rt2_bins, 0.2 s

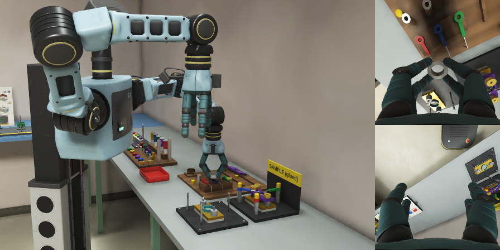R 389 -271 381, 0 0 -100, 0 100 0, 112, tips 19 -66 131, 19 66 131, -19 66 131, -19 -66 131. L 383 242 96, 2 3 -100, 100 7 2, 19, tips 19 18 131, 19 -17 131, -19 -18 130, -19 18 130. Base. Camera 509 -1156 566, -16 97 -20, 99 16 1

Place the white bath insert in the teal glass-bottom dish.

0 128 128 128 128 128 128 0 128 128 128 128 128 128 128 128 128 128 128 128 129 89 128 127 129 140 244 128 128 128 128 128 128 128 128 128 128 128 128 128 128 128
